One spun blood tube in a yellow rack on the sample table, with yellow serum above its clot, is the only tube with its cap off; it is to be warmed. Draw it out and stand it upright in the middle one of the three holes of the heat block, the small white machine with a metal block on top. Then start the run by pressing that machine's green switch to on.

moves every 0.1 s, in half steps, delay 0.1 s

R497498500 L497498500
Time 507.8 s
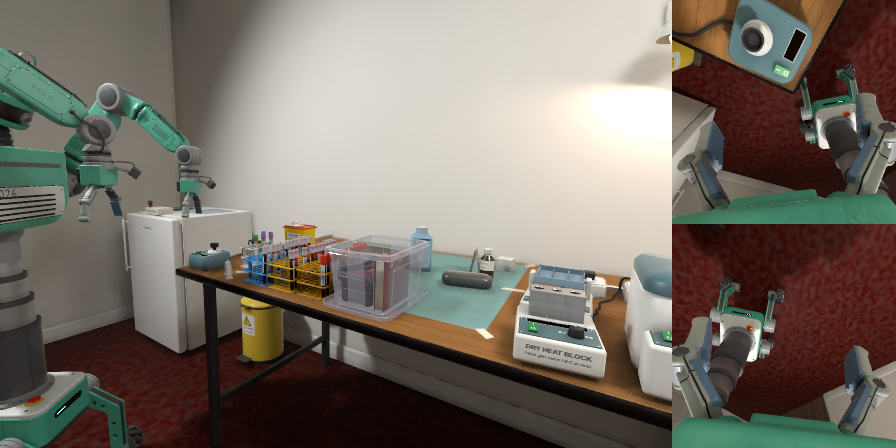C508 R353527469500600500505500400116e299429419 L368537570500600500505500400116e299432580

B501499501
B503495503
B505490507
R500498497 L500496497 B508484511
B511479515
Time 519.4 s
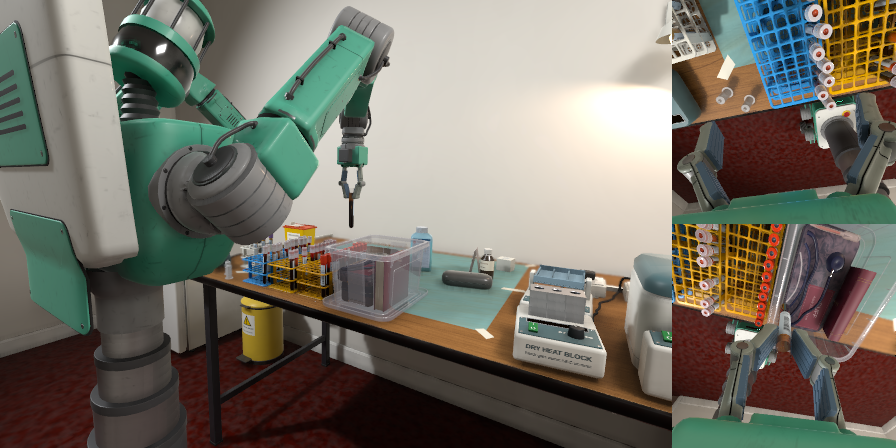C508 R517512494499600500584501446015e515440408 L438537535500600500581500442116e389432487

R593498435499498499500e550502450
R590498436e547506451
R591496434499498499500e544508451
R590496436499496499500e543512452
R590496436e541514454
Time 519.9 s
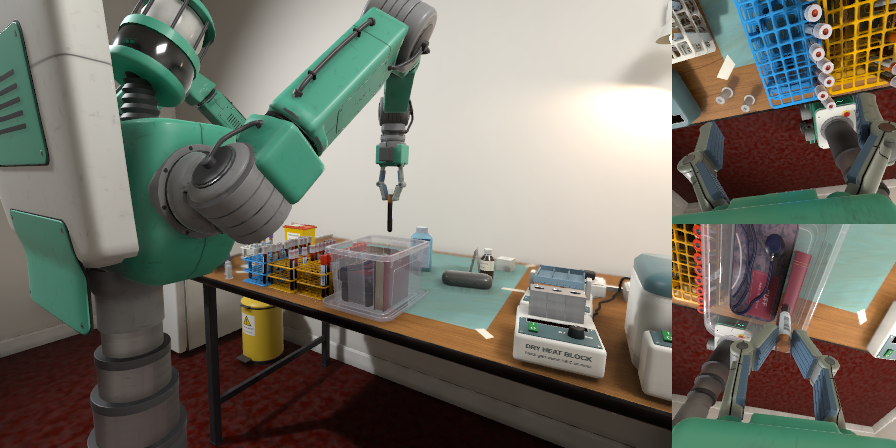C508 R542512477499600500585501447015e527441393 L439537535500600500581500442116e389432487

R590498436e540516455
R590496436500498500500
R591496437
R590496438501498499500
R589498437500498497500
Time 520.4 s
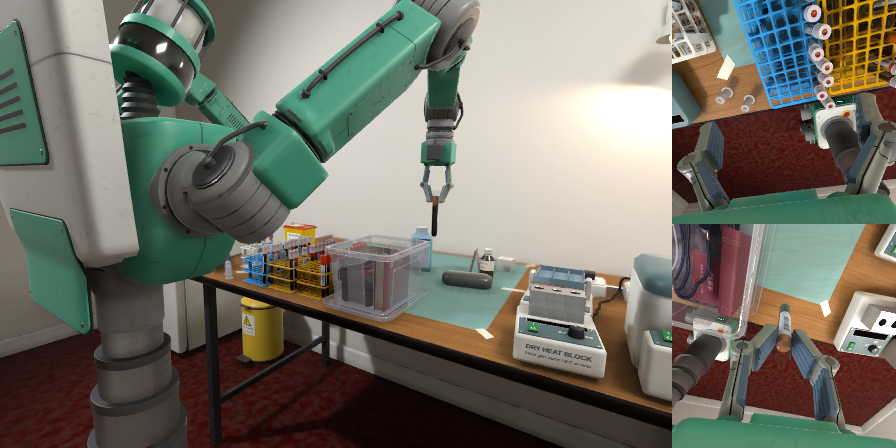C508 R564512462498600500586501449015e535444383 L439537535500600500581500442116e389432487

R590496436499498499500e531530471
R589496437e531534477
R589498437499498499500e527532481
R589496437e525532487
R587494438501498499500
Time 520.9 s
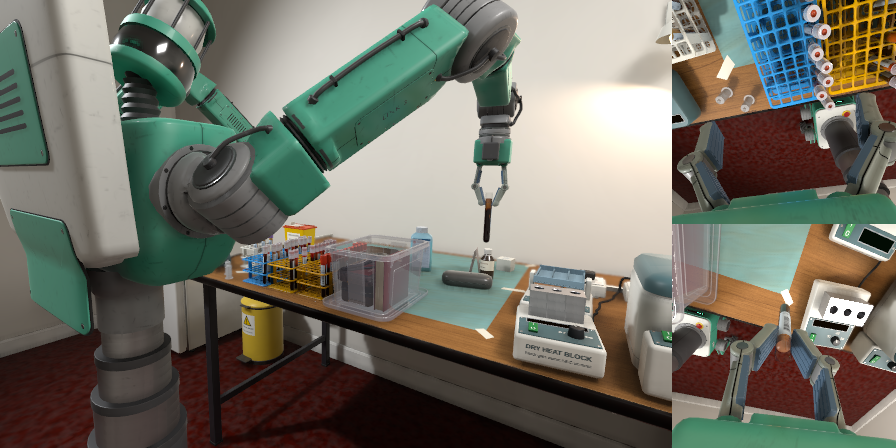C508 R589513445499600500587501450015e543451373 L439537535500600500581500442116e389432487

R586498437500498500500
R584506439499498499500
R569528449
R552548463500498497500
R527548479
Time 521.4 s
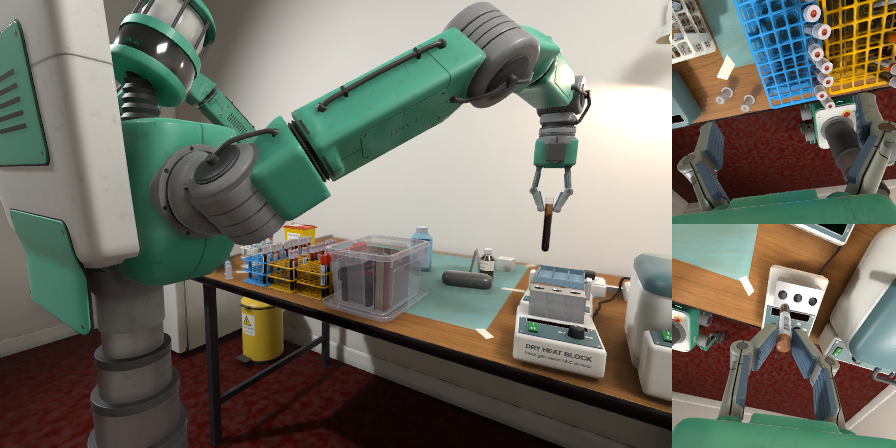C508 R613516429498600500588501452015e549460372 L439537535500600500581500442116e389432487

R508536491
R497518497
hold
hold
hold
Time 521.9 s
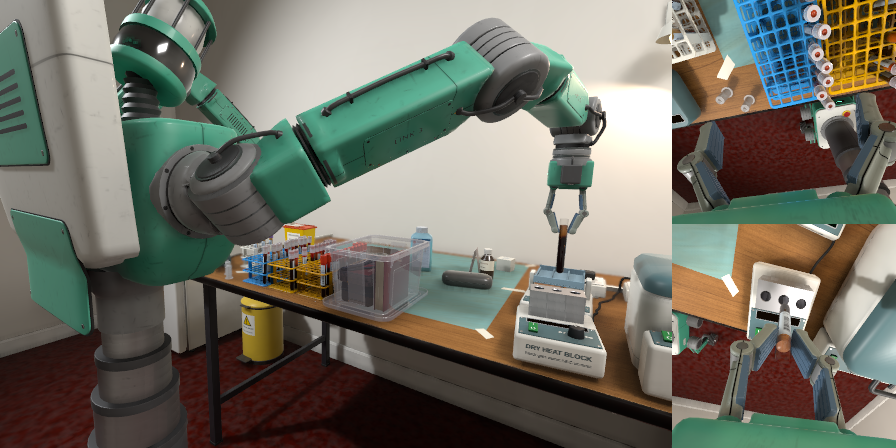C508 R617525426499600500588501452015e551464371 L439537535500600500581500442116e388432487

hold
hold
R494494500
R492494503
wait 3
R497510497499500501500
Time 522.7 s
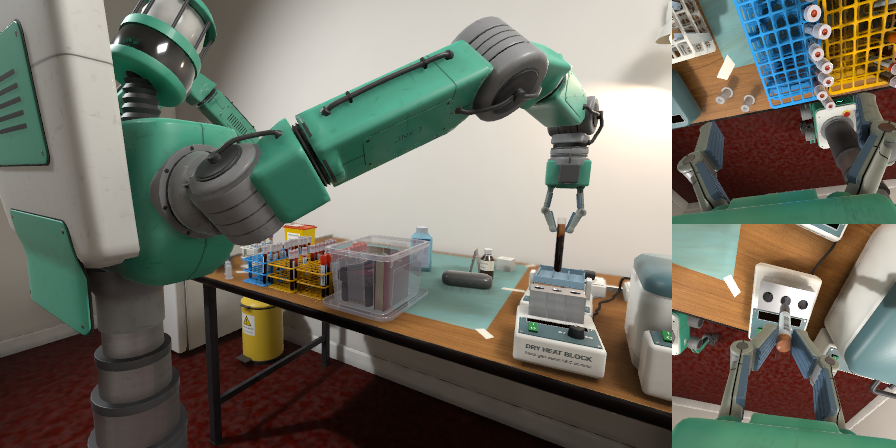C508 R616524427499600500588501452015e551463371 L439537535500600500581500442116e388432487

R497522497496500502500
R499528499494500500500
R499528499496500502500
R497524497
R497520497
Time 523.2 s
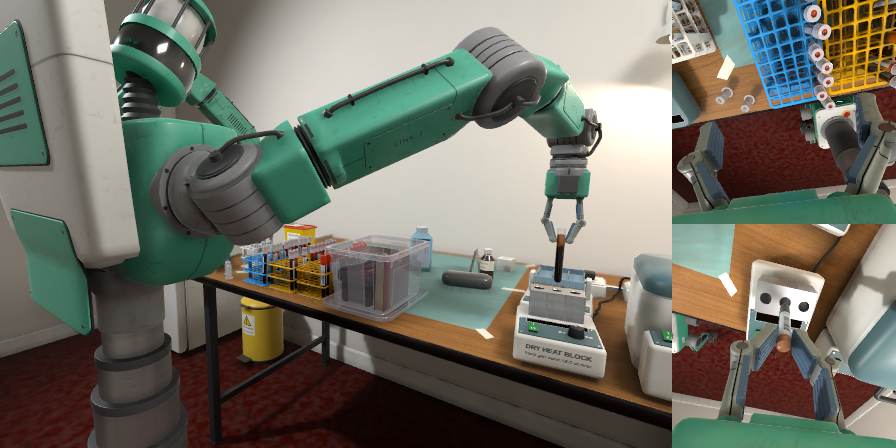C508 R616531427498600497588500452015e552466373 L439537535500600500581500442116e388432487

R496518499
R496518499e510520507
R496522499e510522504
R496526499
R497530500
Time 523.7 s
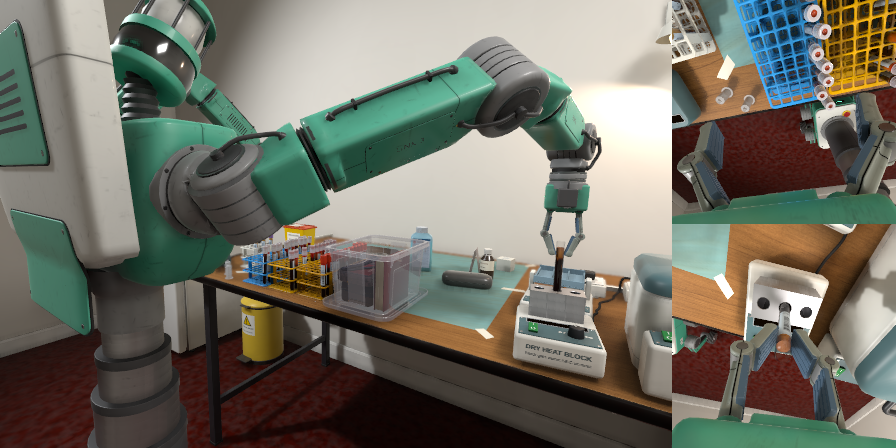C508 R616537426497600497588501452015e554469373 L439537535500600500581500442116e388432487

R496530499
R496526499
R497522497
R499516499
R497510500
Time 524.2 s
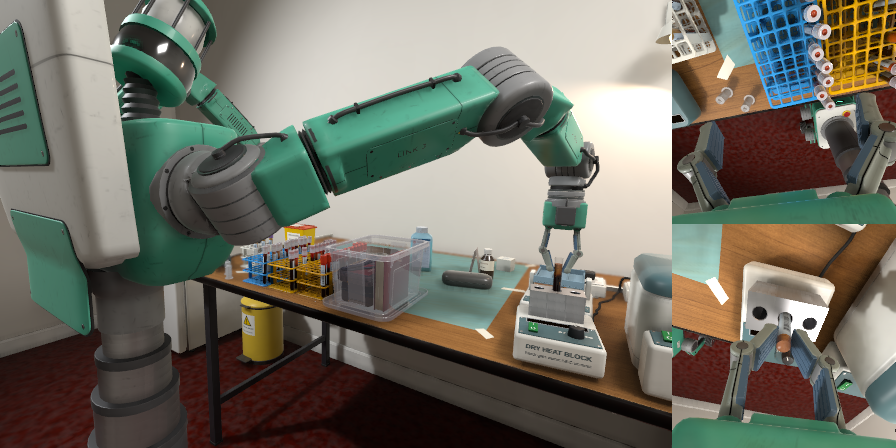C508 R617546426498600497588501452015e555472373 L439537535500600500581500442116e388432487

R494502500
R496498499
hold
hold
R496498499499500499517
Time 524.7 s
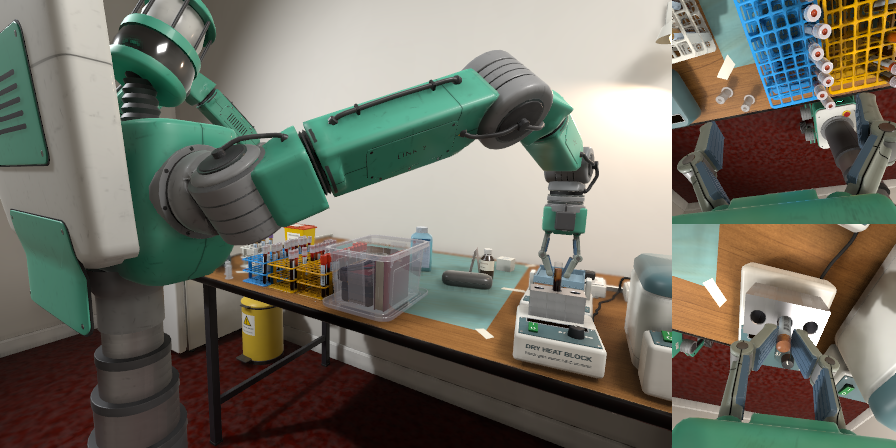C508 R617547427498600497588501452015e555473373 L439537535500600500581500442116e388432487

hold
hold
hold
hold
hold
